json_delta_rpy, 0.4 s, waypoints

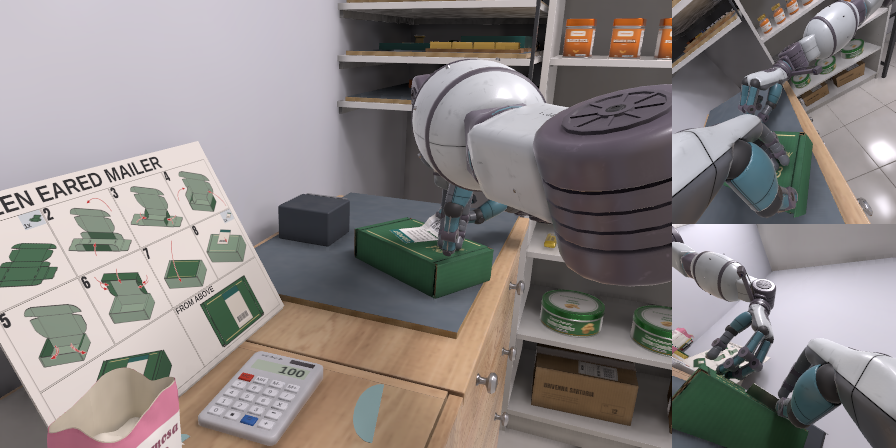R 713 -172 97, 67 57 -47, 35 31 88, 0, tips 20 49 152, 25 68 154, 9 55 81. L 668 -31 98, -2 20 -98, -13 97 20, 37, tips 22 -29 153, 30 -85 155, 6 -87 154. Base. Camera 466 859 422, 40 -86 -31, -90 -43 1

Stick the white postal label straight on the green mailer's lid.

{"right": {"position": {"x": 2.4, "y": 2.4, "z": 2.9}, "thumb": {"thumb_x": 1.2, "thumb_y": 1.1, "thumb_z": -0.1}, "index": {"index_x": 0.1, "index_y": -1.1, "index_z": -0.3}, "middle": {"middle_x": 0.0, "middle_y": 0.0, "middle_z": 0.7}}, "left": {"position": {"x": -1.0, "y": 0.8, "z": -4.9}, "rotation": {"roll": 0.6, "pitch": 0.1, "yaw": -0.1}, "grip": 0.34, "thumb": {"thumb_x": 0.0, "thumb_y": -0.1, "thumb_z": 0.0}, "index": {"index_x": 1.0, "index_y": -7.9, "index_z": 1.0}, "middle": {"middle_x": 0.8, "middle_y": -0.1, "middle_z": 0.6}}}
